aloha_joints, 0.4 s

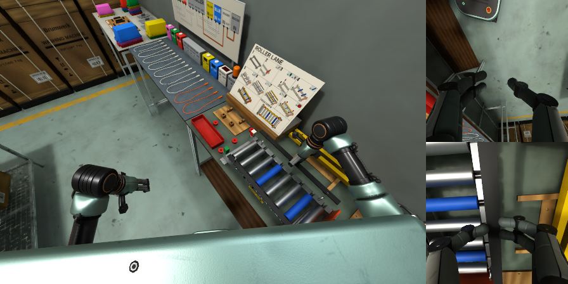R joints -1 41 108 43 -103 73, 408 -401 103, 0 1 -100, 49 -87 -1, 15, tips 0 -22 131, 12 11 132, -12 11 132. L joints -19 19 140 17 -107 -66, 331 269 129, 21 0 -98, -15 99 -3, 36, tips 0 27 145, 12 -26 146, -12 -26 147. Torso joints 891. Base. Camera 123 -7 731, 55 -4 -83, -8 -100 0
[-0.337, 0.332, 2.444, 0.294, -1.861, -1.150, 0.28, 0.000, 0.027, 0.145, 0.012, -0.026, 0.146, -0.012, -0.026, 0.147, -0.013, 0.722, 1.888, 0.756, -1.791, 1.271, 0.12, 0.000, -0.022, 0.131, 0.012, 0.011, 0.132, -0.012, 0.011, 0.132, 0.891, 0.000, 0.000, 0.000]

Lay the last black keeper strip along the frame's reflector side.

[-0.336, 0.330, 2.443, 0.292, -1.862, -1.152, 0.29, 0.000, 0.027, 0.145, 0.012, -0.026, 0.146, -0.012, -0.026, 0.147, -0.041, 0.688, 1.938, 0.725, -1.809, 1.287, 0.00, 0.000, -0.011, 0.125, 0.012, 0.002, 0.127, -0.012, 0.002, 0.127, 0.891, 0.000, 0.000, 0.000]
